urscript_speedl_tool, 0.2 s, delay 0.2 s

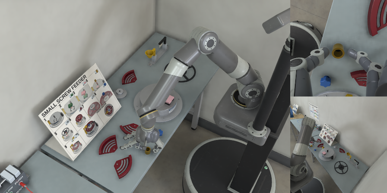R 12 1384 914, 0 100 0, -97 0 23, 43, tips 0 -34 176, 30 122 159, 0 32 178, -30 122 159. Base. Camera 1415, 0 74 68, 100 0 0

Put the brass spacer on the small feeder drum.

speedl(in_tool([0.001, 0.001, -0.003, 0.00, 0.00, 0.00]), a=5)
rq_move(183)
set_thumb([0.000, 0.000, 0.000])
set_index([0.000, 0.000, 0.000])
set_middle([0.000, 0.000, 0.000])
set_ring([0.000, 0.000, 0.000])
set_base([0.000, 0.000, 0.00])
